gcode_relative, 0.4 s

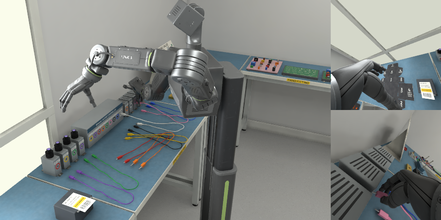R 186 -751 859, 8 -5 -100, -57 -82 0, 6, tips 8 28 104, 22 44 106, 5 49 105, -8 36 47, -18 35 43. L 518 234 1348, 0 0 -100, -100 0 0, 81, tips 13 10 103, 18 -89 104, 3 -90 105, -11 -90 102, -24 -88 86. Base. Camera 452 1346 1896, -18 -87 -46, -98 20 1

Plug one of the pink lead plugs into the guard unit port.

T1 G91 G1 X-12.0 Y9.2 Z0.4 A0.0 B0.0 C0.0 S0.0
T1 M100 (thumb) 1.3 -0.2 0.8
T1 M100 (index) -0.9 -1.6 -0.8
T1 M100 (middle) 0.0 -1.1 -0.5
T2 G91 G1 X0.3 Y-0.1 Z-0.1
